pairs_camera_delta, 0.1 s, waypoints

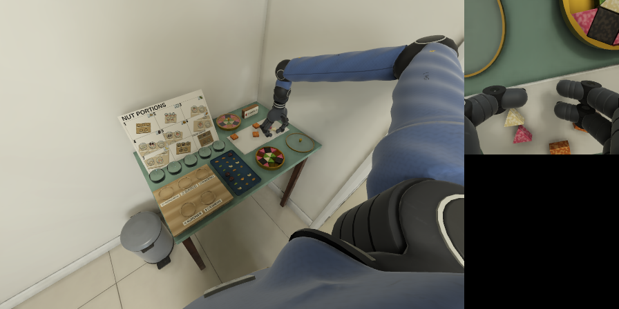R 239 -122 1048, 0 69 73, -94 25 -23, 33, tips 0 -29 159, 15 27 160, -15 27 160. Base. Camera 1539, 0 -67 -74

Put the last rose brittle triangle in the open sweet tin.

position x=-3 y=-48 z=+50 rotation rx=+0.9 ry=+10.4 rz=+10.6 thumb thumb_x=+0 thumb_y=+0 thumb_z=+0 index index_x=+0 index_y=+0 index_z=+1 middle middle_x=+0 middle_y=+0 middle_z=+1 | base forward=+0 left=+0 turn_left=+0.0
